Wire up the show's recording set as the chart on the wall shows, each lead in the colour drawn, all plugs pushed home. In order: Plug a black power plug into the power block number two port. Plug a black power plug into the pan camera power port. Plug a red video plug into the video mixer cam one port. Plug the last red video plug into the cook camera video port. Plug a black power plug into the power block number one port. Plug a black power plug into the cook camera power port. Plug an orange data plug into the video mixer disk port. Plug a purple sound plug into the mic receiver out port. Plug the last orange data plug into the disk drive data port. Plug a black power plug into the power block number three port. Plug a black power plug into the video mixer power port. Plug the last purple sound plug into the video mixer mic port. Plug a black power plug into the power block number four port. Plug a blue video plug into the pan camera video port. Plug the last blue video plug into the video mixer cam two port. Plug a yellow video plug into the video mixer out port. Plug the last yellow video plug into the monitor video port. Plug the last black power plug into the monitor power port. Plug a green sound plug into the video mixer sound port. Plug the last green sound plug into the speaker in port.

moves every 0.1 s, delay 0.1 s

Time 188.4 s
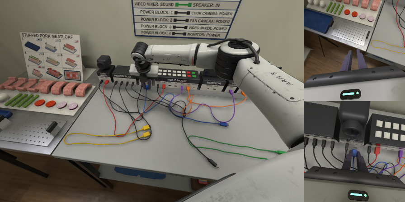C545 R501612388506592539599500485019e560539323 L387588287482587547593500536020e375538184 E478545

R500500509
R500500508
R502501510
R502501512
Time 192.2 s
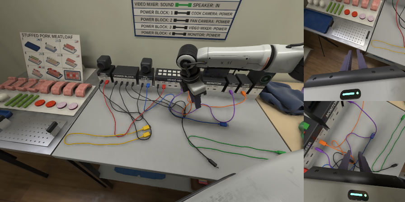C545 R563607346538592507516501401031e603534312 L387588287482587547593500536020e375538184 E478545

R545511472499524500500
R539516478499516500500
R530517484499508499500
R521515489499503499500
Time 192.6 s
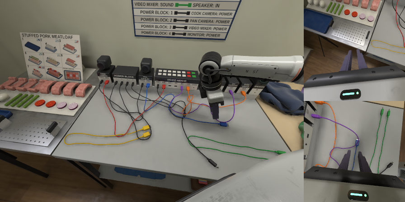C545 R582613335538592494485500401031e618537301 L387588287482587547593500536020e375538184 E478545

R511510495
R505504498500500500500
R501501500
hold
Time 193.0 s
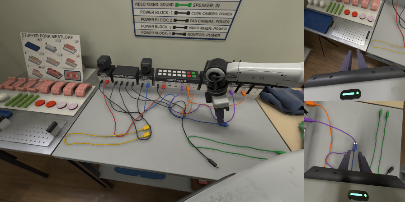C545 R586616333539592494484500401031e622539297 L387588287482587547593500536020e375538184 E478545

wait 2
R502497498500500500469
R505494495
R509491493
R511489491
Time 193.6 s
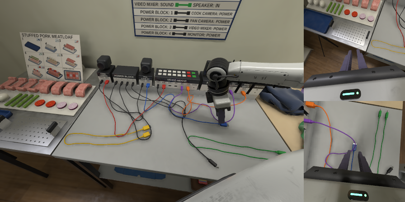C545 R587615332539592494484500401024e623539295 L387588287482587547593500536020e375538184 E478545

R512488490500501500500
R512488490
R509491492
R506496494
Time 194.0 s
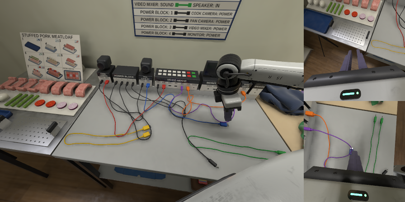C545 R592610328538592494483500401000e627538289 L387588287482587547593500536020e375538184 E478545

R504510497
R502525499
R500532500
R499530501
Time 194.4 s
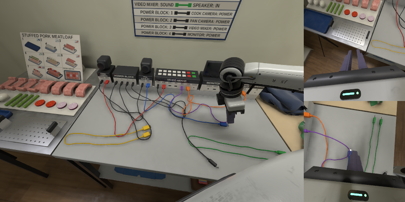C545 R594614326538592493483500401000e629539288 L387588287482587547593500536020e375538184 E478545

R499519505
R500506510
R500500513e495496508
R499499512500500500528
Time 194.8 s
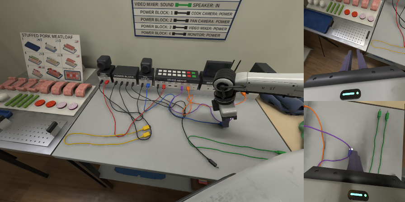C545 R594623328539592493483500401000e627541290 L387588287482587547593500536020e375538184 E478545

R499500508
hold
hold
hold
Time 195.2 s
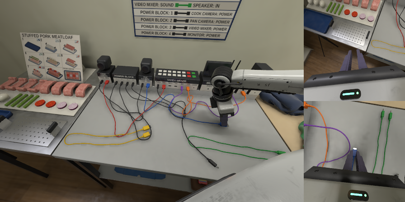C545 R594623332539592493483500401023e625540293 L387589287482587547593500536020e375538184 E478545

hold
hold
R501506500
R501511500500500500472
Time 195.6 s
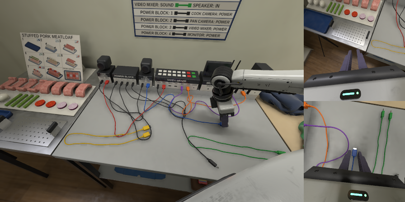C545 R594623332539592493483500401028e625540293 L387589287482587547593500536020e375538184 E478545

R500509500
hold
hold
hold
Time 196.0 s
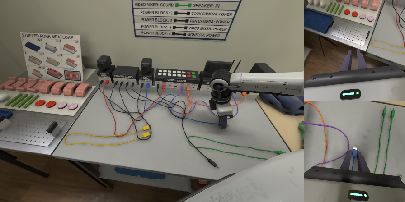C545 R594626332539592493483500401019e625540293 L387589287482587547593500536020e375538184 E478545

hold
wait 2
R490499501
R480498503
R476497504
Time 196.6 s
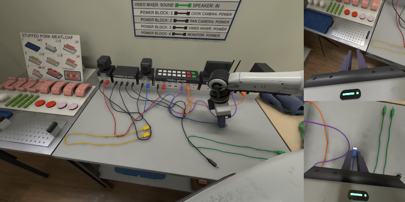C545 R591626332539592493483500401019e624541294 L387589287482587547593500536020e375538184 E478545

R477497504
R477497503
R479495503
R487480503
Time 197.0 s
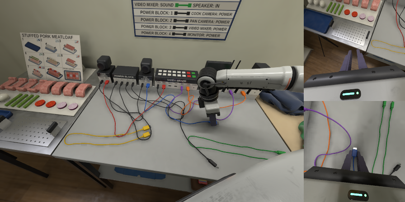C545 R581625334539592493483500401019e617541301 L387589287482587547593500536020e375538184 E478545

R495464501
R499457500
R500460500
R501476500
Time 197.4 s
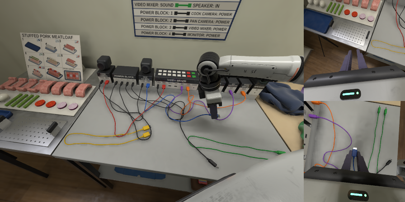C545 R578609334538592494483500401019e617538302 L387589287482587547593500536020e375538184 E478545

hold
R500500500
hold
R500500500
